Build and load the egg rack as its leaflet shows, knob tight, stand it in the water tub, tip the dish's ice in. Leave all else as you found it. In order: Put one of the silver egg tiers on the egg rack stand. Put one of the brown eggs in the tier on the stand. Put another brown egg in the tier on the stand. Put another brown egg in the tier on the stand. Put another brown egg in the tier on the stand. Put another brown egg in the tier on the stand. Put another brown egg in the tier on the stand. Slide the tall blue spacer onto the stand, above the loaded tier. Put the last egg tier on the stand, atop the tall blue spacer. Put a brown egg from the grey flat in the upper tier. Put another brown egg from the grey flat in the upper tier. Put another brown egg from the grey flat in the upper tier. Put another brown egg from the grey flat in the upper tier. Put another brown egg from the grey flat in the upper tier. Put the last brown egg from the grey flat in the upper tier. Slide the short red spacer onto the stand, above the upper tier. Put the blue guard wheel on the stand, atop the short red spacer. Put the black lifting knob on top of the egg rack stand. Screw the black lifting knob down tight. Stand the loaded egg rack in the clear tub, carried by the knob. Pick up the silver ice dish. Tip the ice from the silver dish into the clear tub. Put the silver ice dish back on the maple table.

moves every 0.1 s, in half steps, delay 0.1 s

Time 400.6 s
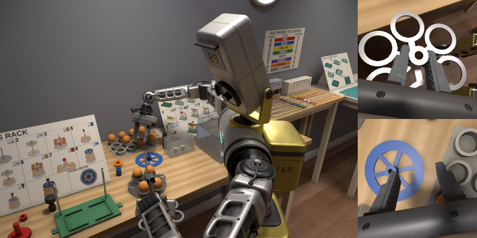C524 R451664552479588458411500545051e533606566 L482661423503570572600501496023e506604319

R496502570
R499502538502498501500
hold
hold
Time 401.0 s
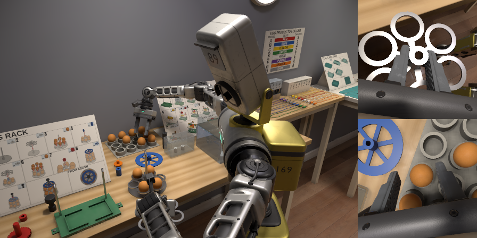C524 R450665565480588457410500543051e529607565 L482661423503570572600501496023e506604319

hold
R498522499
R498544499
R500552500
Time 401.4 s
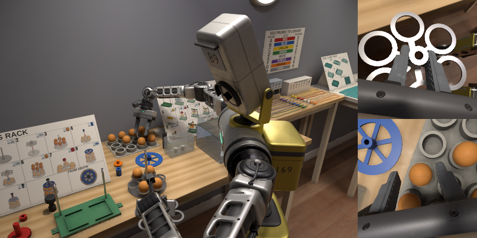C524 R450668564480588458410500543051e529608565 L482661423503570572600501496023e506604319

R500546500
R500534500
R500522500
R500512500
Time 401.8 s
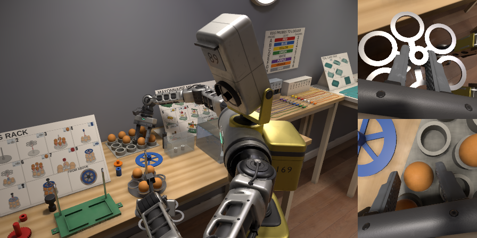C524 R450677564480588458410500543051e527611564 L482661423503570572600500496023e506604319

hold
hold
R500498500500500500496
hold
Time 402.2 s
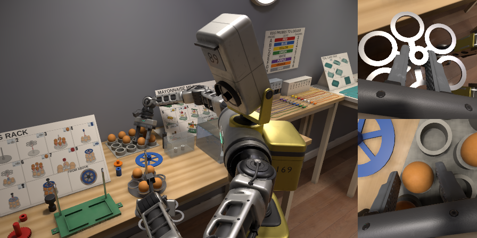C524 R450678564480588458410500543051e527611564 L482661423503570572600500496023e506604319

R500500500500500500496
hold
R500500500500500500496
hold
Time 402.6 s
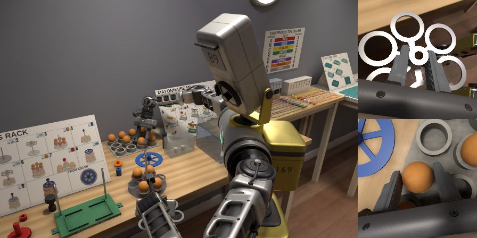C524 R450678564480588458410500543042e527611564 L482661423503570572600500496023e506604319

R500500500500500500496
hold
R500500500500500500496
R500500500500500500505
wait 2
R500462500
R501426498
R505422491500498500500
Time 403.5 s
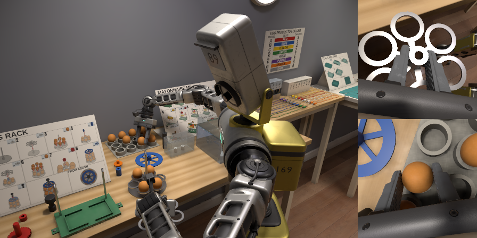C524 R450672564479588458410500543042e529609565 L482661423503570572600500495023e506604319

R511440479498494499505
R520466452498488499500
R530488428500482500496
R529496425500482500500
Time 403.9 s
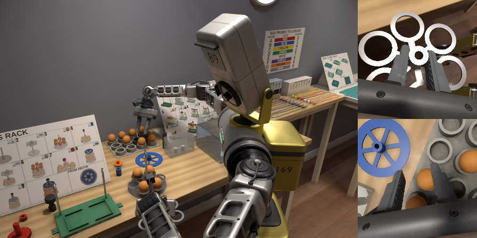C524 R453661557482588457407500537037e534606567 L482661423503570572600500495023e506604319

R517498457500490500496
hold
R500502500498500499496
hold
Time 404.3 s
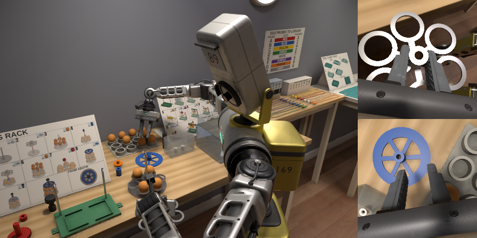C524 R456661549485588456405499531025e536606567 L482661423503570572600500495023e506604319

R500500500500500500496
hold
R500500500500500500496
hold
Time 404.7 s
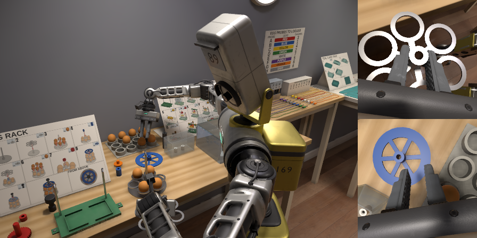C524 R456661549485588456405500531017e536606567 L482661423503570572600500495023e506604319

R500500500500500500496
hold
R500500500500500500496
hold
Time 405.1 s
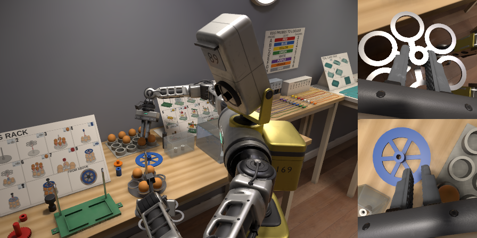C524 R456661549485588456405500531008e536606567 L482661423503570572600500496023e506604319

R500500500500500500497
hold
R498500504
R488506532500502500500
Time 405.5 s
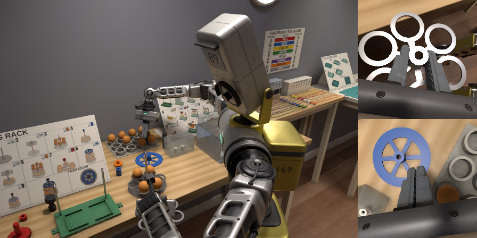C524 R456661549485588456405500531001e536606567 L482661423503570572600500496023e506604319

R475514562500504500540
R473516571500504500540
R475514562500504500530
R485508537
